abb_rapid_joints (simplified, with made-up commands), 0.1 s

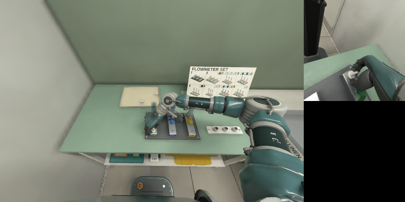R joints 75 39 -99 106 -72 57 114, 388 -3 908, -1 0 -100, -52 85 0, 15, tips 11 32 123, 23 64 125, 6 59 124, -10 43 56, -22 42 51. Torso joints 761. Base. Camera 133 -2 1478, 64 1 -77, 2 -100 0
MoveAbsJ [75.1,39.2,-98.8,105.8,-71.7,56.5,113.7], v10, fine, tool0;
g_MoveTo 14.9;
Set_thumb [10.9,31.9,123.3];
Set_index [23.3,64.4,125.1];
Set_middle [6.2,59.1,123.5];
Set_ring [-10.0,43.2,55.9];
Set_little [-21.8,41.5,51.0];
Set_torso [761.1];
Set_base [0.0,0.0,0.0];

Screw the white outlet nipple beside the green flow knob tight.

MoveAbsJ [75.2,39.4,-98.9,106.5,-72.1,56.5,114.0], v30, fine, tool0;
g_MoveTo 0.2;
Set_thumb [23.6,46.1,119.5];
Set_index [22.4,57.6,123.1];
Set_middle [6.2,57.5,122.7];
Set_ring [-10.2,43.0,55.7];
Set_little [-21.3,41.3,51.3];
Set_base [-0.2,0.0,0.0];
